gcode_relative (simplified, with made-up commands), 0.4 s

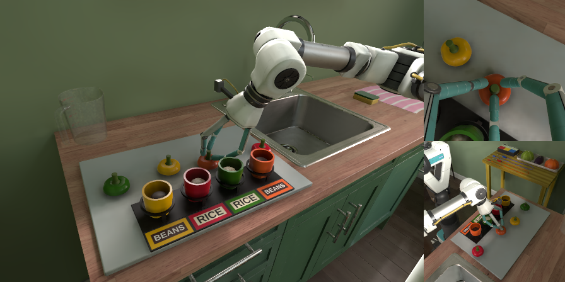R 537 13 58, 41 26 -88, 10 -97 -24, 22, tips 0 -18 200, 15 9 200, -15 8 199. Camera 54 297 444, 73 -43 -53, -48 -88 6

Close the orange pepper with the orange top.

G91 G1 X0.0 Y0.0 Z0.0 A0.0 B0.0 C0.0 S0.0
M100 (thumb) 0.0 9.4 -0.3
M100 (index) -9.2 -5.3 -0.2
M100 (middle) 7.5 -3.7 -0.2
